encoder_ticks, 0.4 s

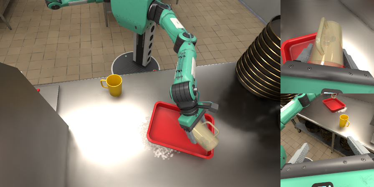R joints 88 32 -36 109 -74 81 -4, 482 -44 321, 14 84 -52, 99 -9 12, 110. L joints 103 46 -92 30 53 -83 -117, 722 782 109, 10 63 -77, 99 -15 0, 78. Torso joints 466. Camera 1052 672 710, -49 -27 -83, -55 83 5
3054,2413,1640,3292,1210,2971,2003,110,3220,2573,996,2386,2648,1107,718,78,466

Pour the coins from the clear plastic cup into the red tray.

3054,2413,1640,3292,1211,2971,2003,110,3211,2568,998,2359,2644,1125,712,74,466
